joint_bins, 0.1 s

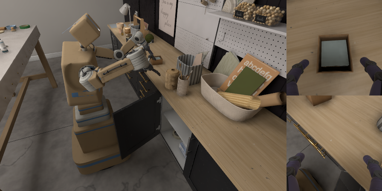R joints 126 22 -111 106 -45 -6 -136, 519 -55 785, 46 42 -78, 67 -74 0, 126, tips 0 -72 146, 0 71 146. L joints 73 -7 19 66 -64 -101 130, 658 218 794, 56 -11 -82, -20 -98 -1, 111, tips 0 64 146, 0 -63 147. Torso joints 244. Camera 76 -1112 1428, 26 75 -60, 94 -35 -3

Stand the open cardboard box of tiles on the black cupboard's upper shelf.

128 128 128 128 128 128 128 255 128 128 128 128 128 128 127 134 116 122 135 141 129 197 128 128 128 128 131 128 128
